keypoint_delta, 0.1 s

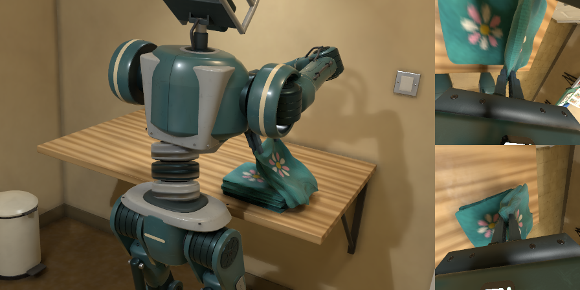R 229 566 1623, 40 89 -22, 77 -46 -44, 8. L 168 570 1506, 40 89 -21, 78 -45 -43, 7. Base. Camera 1544, 2 35 94, 100 -7 0

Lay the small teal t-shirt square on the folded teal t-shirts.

R490510506503497497496501501 L490509505497502503504498499 B500500500
